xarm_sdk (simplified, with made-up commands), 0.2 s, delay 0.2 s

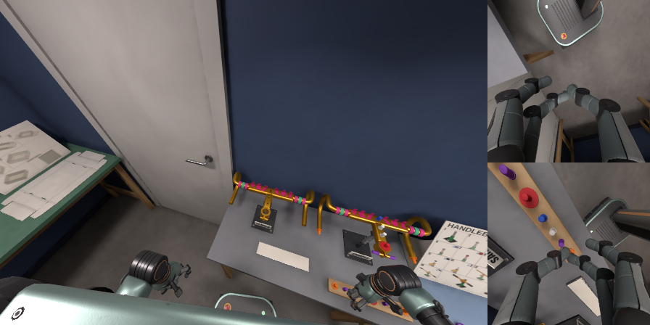R 232 -409 898, -5 5 -100, -74 66 7, 8, tips 0 -6 143, 12 33 146, -12 4 144. L 191 266 944, -1 -2 -100, -81 58 0, 8, tips 0 6 144, 12 -33 146, -12 -5 145. Base. Head 6 47. Camera 127 4 1693, 68 7 -73, 11 -99 0
right.set_servo_cartesian([231.9, -408.7, 897.6, 176.0, 0.0, -131.7])
right.set_gripper_position(54)
right.move_thumb(0.0, -6.4, 143.3)
right.move_index(11.5, 33.1, 146.2)
right.move_middle(-11.5, 4.4, 144.3)
left.set_servo_cartesian([190.7, 266.0, 944.2, 179.9, -1.3, -125.6])
left.set_gripper_position(53)
left.move_thumb(0.0, 5.9, 143.8)
left.move_index(11.5, -33.4, 146.5)
left.move_middle(-11.5, -5.0, 144.8)
base.move(0.0, 0.0, 0.0)
head.move(6.1, 47.1)

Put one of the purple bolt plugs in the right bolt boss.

right.set_servo_cartesian([233.4, -406.8, 898.0, 176.0, -0.2, -131.7])
right.set_gripper_position(51)
right.move_thumb(0.0, -6.3, 143.5)
right.move_index(11.5, 32.7, 146.1)
right.move_middle(-11.5, 4.2, 144.2)
left.set_servo_cartesian([192.4, 268.0, 943.3, 179.9, -1.5, -125.6])
left.set_gripper_position(47)
left.move_thumb(0.0, 5.3, 143.6)
left.move_index(11.5, -33.0, 146.4)
left.move_middle(-11.5, -4.5, 144.6)
base.move(0.6, 1.0, 0.0)
